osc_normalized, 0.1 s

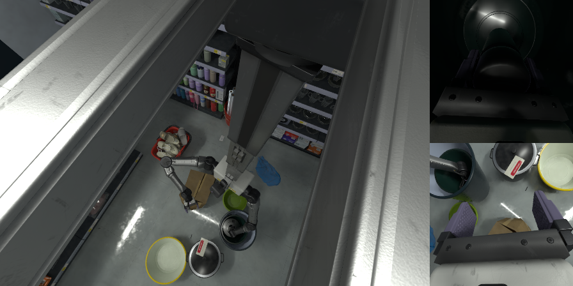R 434 -123 749, 39 63 -67, 85 -53 0, 94. L 335 313 167, -22 -8 -97, -34 94 0, 66. Base. Camera 378 86 2518, -30 -23 -92, -61 79 0

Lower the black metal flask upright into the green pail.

[0.000, 0.000, 0.000, 0.000, 0.000, 0.000, -1.00, 0.000, 0.000, 0.000, 0.000, 0.000, 0.000, -0.99, 0.000, 0.000, 0.000]
